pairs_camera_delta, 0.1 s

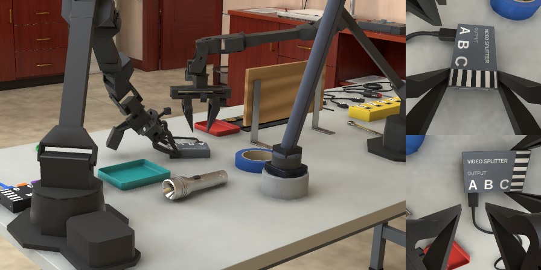R -8 -19 1709, -3 96 26, -98 2 -20, 36. L -70 38 1663, 62 71 32, 16 28 -94, 60. Camera 531, 3 -96 -29

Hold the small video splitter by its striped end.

R: position x=+0 y=+0 z=+0 rotation rx=-0.1 ry=+0.0 rz=+0.0 | L: position x=+0 y=+0 z=+0 rotation rx=+0.0 ry=+0.2 rz=+0.2 grip=-4
